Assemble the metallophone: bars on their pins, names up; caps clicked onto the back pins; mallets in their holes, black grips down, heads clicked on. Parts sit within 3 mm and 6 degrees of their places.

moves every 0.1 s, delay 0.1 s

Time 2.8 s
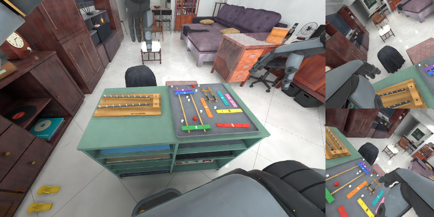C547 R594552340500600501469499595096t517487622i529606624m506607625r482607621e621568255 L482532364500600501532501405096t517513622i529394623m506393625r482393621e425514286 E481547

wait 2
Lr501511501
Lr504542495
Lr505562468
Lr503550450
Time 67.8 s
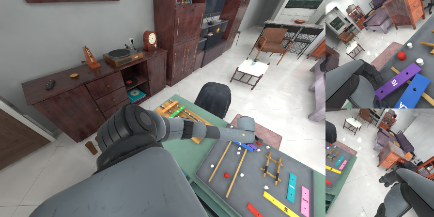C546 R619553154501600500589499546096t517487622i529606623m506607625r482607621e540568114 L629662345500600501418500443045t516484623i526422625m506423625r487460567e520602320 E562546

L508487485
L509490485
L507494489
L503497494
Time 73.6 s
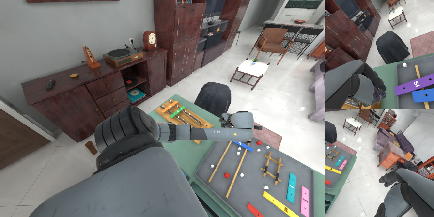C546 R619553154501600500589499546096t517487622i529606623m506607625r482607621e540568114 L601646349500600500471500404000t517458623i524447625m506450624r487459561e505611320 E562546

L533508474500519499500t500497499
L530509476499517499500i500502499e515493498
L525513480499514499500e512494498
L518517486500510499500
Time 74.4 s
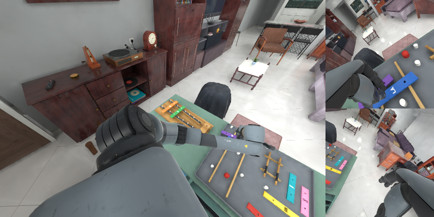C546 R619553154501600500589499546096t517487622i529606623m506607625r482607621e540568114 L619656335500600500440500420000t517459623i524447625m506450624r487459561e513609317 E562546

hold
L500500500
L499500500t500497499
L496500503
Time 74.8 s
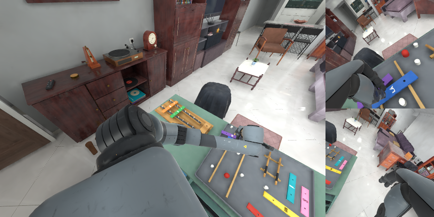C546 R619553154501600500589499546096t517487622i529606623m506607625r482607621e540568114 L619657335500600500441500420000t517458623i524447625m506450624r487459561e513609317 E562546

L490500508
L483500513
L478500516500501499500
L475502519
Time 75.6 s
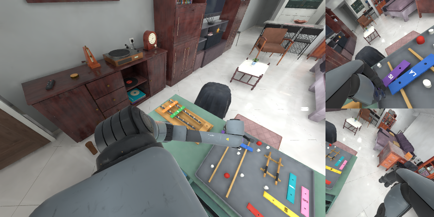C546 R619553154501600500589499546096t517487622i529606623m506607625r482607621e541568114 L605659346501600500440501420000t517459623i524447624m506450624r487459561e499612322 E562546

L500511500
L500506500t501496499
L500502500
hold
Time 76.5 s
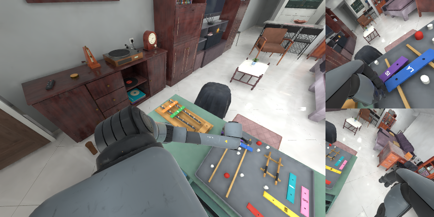C546 R619553154501600500589499546096t517487622i529606623m506607625r482607621e540568114 L605663345501600500440501420000t517459623i524447625m506450624r487459561e499613321 E562546

L502499491
L502500490
L502500490
L502500491
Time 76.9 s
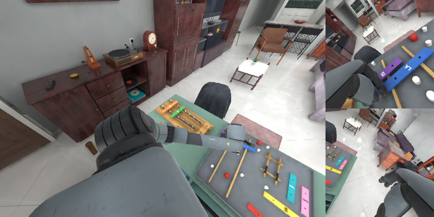C546 R619553154501600500589499546096t517487622i529606623m506607625r482607621e540568114 L607663341501600500440501420000t517459623i524447624m506450624r487459561e500613320 E562546

L502500491
L502500490
L502500490
L501500490
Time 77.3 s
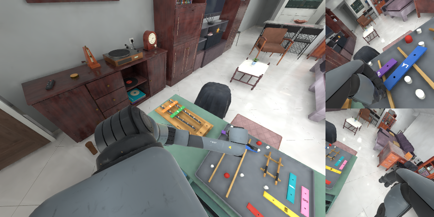C546 R619553154501600500589499546096t517487622i529606623m506607625r482607621e540568114 L607663337501600500440501420000t517459623i524447624m506450624r487459561e501614318 E562546

L501500490t501495498i500504499m500502499r500500501
L501500492t501491497i500506498m500504498r500500499
Lt502490497r500499498
hold
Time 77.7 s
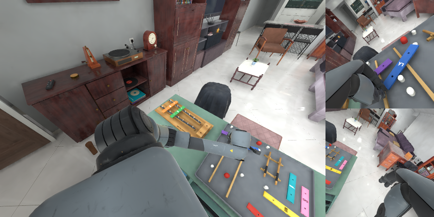C546 R619553154501600500589499546096t517487622i529606623m506607625r482607621e540568114 L608663333501600500440501420000t516458623i524448625m506450624r487459561e502615317 E562546

L500500500r500499497
hold
Lt501491497
Lt501495498i500504499m500502499r500499498
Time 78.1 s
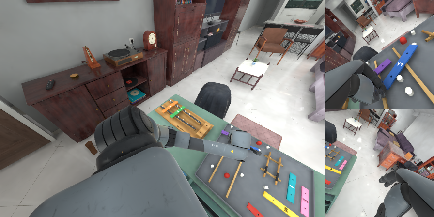C546 R619553154501600500589499546096t517487622i529606623m506607625r482607621e540568114 L608663332501600500440501420000t516458623i524447625m506450624r486457557e502615317 E562546

Lt500498499i500502499m500501500r500500501
Li500502499m500501500r500501503
hold
L500499500m500500499r500501503
L499496501t500502500i500497500m500495500r500501503
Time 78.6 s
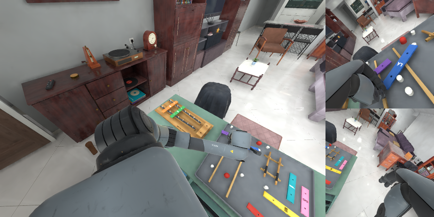C546 R619553154501600500589499546096t517487622i529606623m506607625r482607621e540568114 L608663332501600500440501420000t516459623i524447625m506450624r487458560e502615317 E562546

L498492502t500512501i501489501m500487501r500501505
L501487501500499500500t500518500i501487500m500483500r500501505
L506483499500498501500i501487500m500486500r500501504
L517487495500495500500m500492500
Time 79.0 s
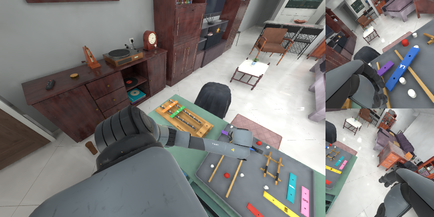C546 R619553154501600500589499546096t517487622i529606623m506607625r482607621e541568114 L609658332501600500441500419023t516474623i525434625m506433624r487460566e503614317 E562546

L526495492500492500500r500500501
L527499492500492500500i500498500
L522500494500493500500
L515500496500495500500
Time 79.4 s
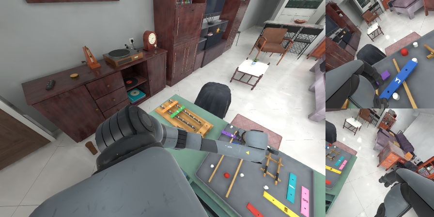C546 R619553154501600500589499546096t517487622i529606623m506607625r482607621e540568114 L619657329500600500451500413030t516477623i526430625m506430625r487460566e515610312 E562546

L509500497500497500500
L504500499
hold
hold
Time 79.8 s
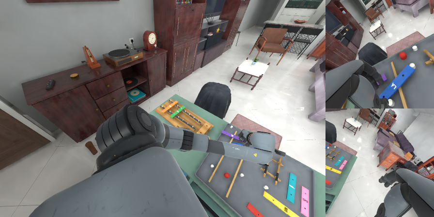C546 R619553154501600500589499546096t517487622i529606623m506607625r482607621e540568114 L622656328500600500453500412030t516477623i526430625m506430625r487460566e519608310 E562546

L497500506501500500500t501502501i500498500m500498500
L494500514
L490499522501500501500t500501500m500498500e491499514
L486499529502500502500
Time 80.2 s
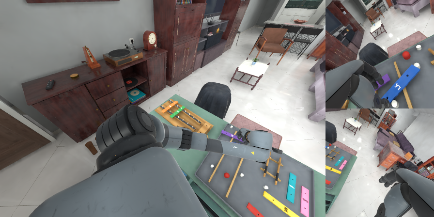C546 R619553154501600500589499546096t517487622i529606623m506607625r482607621e540568114 L620656332500600501453501412034t517478624i526428625m506429625r487460566e518609311 E562546

L485500530502500502500
L487499528
L490499521501500501500
L493500513
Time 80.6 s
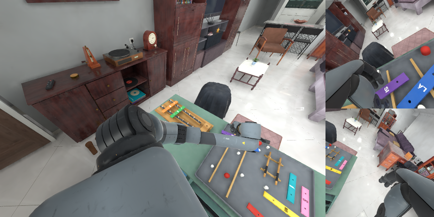C546 R619553154501600500589499546096t517487622i529606623m506607625r482607621e541568114 L614656345498600503453502412034t517478623i526428625m506428625r487460566e513608317 E562546

L497500506
hold
hold
L503505501499500499500
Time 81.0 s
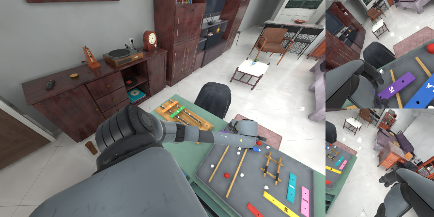C546 R619553154501600500589499546096t517487622i529606623m506607625r482607621e540568114 L613656347497600504453502412034t517478623i526428625m506428625r487460566e512608319 E562546

L505510503497501498500
L504514503497501498500
L503516502498500498500
L501515500
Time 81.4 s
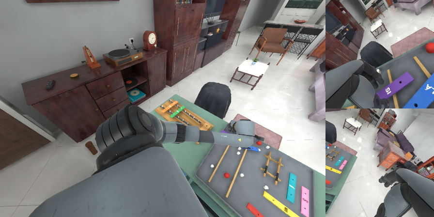C546 R619553154501600500589499546096t517487622i529606623m506607625r482607621e540568114 L615662348500600500452500412034t517478623i526428625m506428625r487460566e513608318 E562546

L500511499
L500508500
L500505500
hold
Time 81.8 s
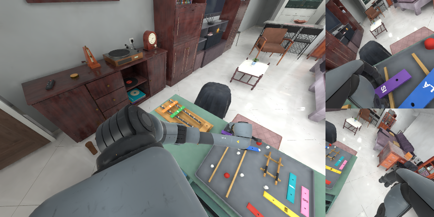C546 R619553154501600500589499546096t517487622i529606623m506607625r482607621e541568114 L615665349500600500452500412033t517478623i526429625m506428624r487460566e513609317 E562546

hold
L500501500t500497500i500502500m500503500
L500499500t500495500i500505500m500505500
L500498500
Lt500496500i500505500m500505500
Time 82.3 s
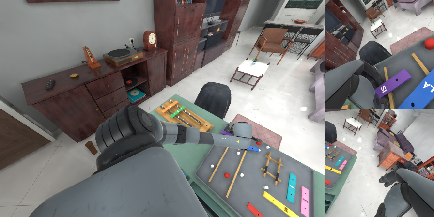C546 R619553154501600500589499546096t517487622i529606623m506607625r482607621e540568114 L615665348500600500452500412029t517476623i526430625m506430625r487460566e513609317 E562546

Lt500496500i500505500m500505500
Lt500501500i500501500m500502500
Lt501495499i500502499m500502499
Lt501488497i500505498m500504498r500500497
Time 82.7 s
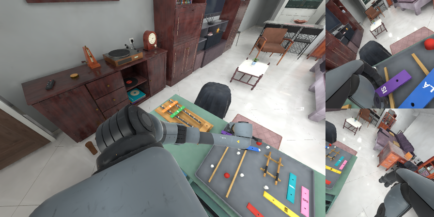C546 R619553154501600500589499546096t517487622i529606623m506607625r482607621e541568114 L615664348500600500452500412024t517474624i525434625m506434625r487460566e513609317 E562546

L500497500t502483495i499507498m500506497
L499493500t501485496r500500497
L499491500t501485496i499508498m500507498r500500497
L500490500r500500497
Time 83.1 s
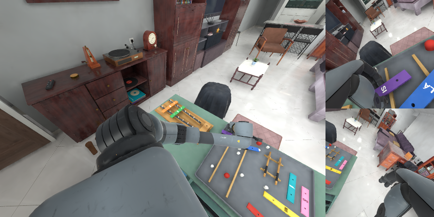C546 R619553154501600500589499546096t517487622i529606623m506607625r482607621e540568114 L615663348500600500452500412021t517472623i525434624m506434624r487460563e513609318 E562546

L500491500r500500497
L500492500
Lr500499497
hold
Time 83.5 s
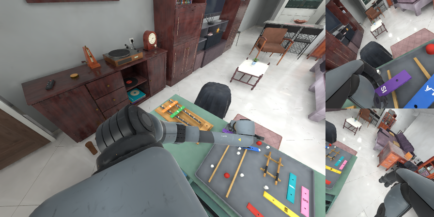C546 R619553154501600500589499546096t517487622i529606623m506607625r482607621e540568114 L615659348500600500452500412021t516472623i525435624m506434625r487460560e512609318 E562546

hold
L499493500r500499499
L497486501500499500500
L488483505500493499500e492501507
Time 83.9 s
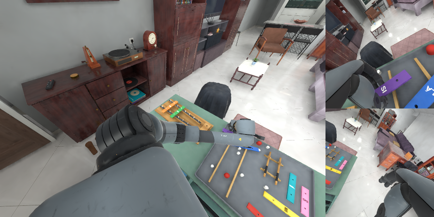C546 R619553154501600500589499546096t517487622i529606623m506607625r482607621e540568114 L615658348500600500452500412021t516472623i525435624m506435625r487459558e512609318 E562546

L476484510500487499500
L464489514500481499500
L455494518499476499500
L451497520499473499500
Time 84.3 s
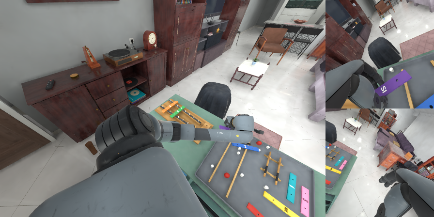C546 R619552154501600500589499546096t517487622i529606623m506607625r482607621e540568114 L605651352502600500469501405021t516472623i525435624m506435625r487458557e506610321 E562546

L449497520500472499500
L448497520500472500500
L449498520499472500500
L449498520499472499500e481506497
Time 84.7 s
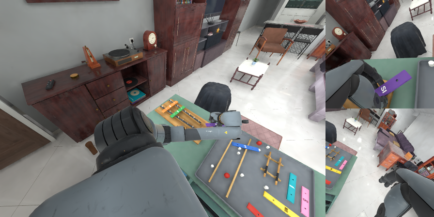C546 R619552154501600500589499546096t517487622i529606623m506607625r482607621e541568114 L584650361505600500509500400021t516472623i525435624m506434625r487458557e495615319 E562546

L449498520500472499500e481505497
L450497520500472499500e484505496
L454499518499474499500
L462504515499479500500
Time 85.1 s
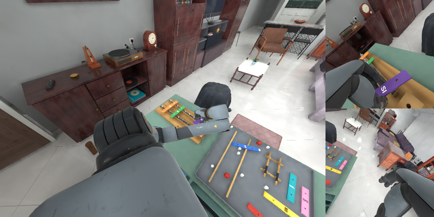C546 R619552154501600500589499546096t517487622i529606623m506607625r482607621e541568114 L560649371508600502553497415021t516472623i525435624m506434625r487458557e486619317 E562546

L472509511500485500500
L485512506500492501500
L494512502500496501500
L499507500
